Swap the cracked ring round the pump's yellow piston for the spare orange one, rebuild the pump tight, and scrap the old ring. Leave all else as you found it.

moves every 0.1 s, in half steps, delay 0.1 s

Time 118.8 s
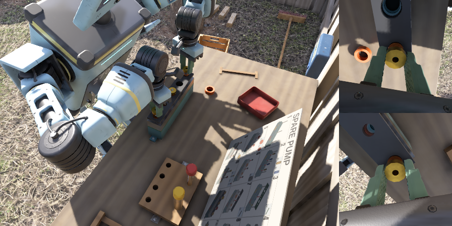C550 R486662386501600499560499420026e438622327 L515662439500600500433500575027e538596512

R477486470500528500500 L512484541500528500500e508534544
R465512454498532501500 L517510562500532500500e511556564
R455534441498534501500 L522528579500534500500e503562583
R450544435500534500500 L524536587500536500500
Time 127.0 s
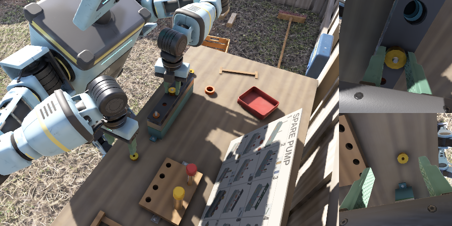C550 R462656348500600499412500548065e395620315 L501666413500600500598500479029e540610479

L500498500502386499500e490468503
L500498500500386497500
L500498500500386497500
L500498500500386497500
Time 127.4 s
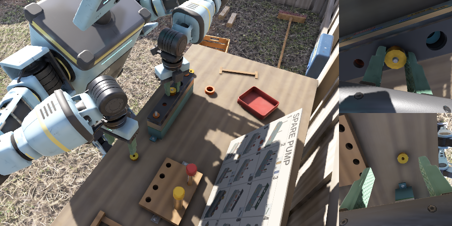C550 R462656348500600499412500548065e395620315 L501666413500600500581500559029e538605479

L501498502500386497500
L501498502500388497500e484466502
L501498502502388499500
L501498502502386499500
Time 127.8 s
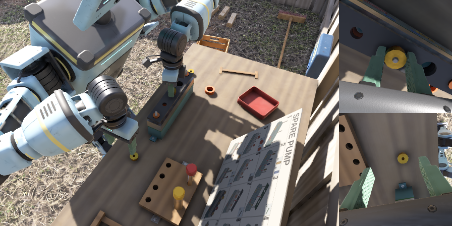C550 R462656348500600499412500548065e395620315 L501666413500600500511500599029e536599480

L501498502502390499500
L501498502502428499500
L501498502502472499500
hold
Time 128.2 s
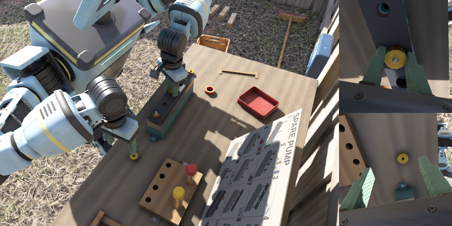C550 R462656348500600499412500548065e395620315 L501666413500600500443500582029e533594480

hold
L501498502500500500510
L501498502500500500509
hold
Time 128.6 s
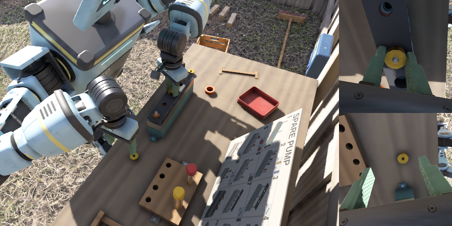C550 R462656348500600499412500548065e395620315 L501666413500600500441500581031e533593480

hold
L499500498500506500500
L499500498500542500500
L500500500500586500500e510520497
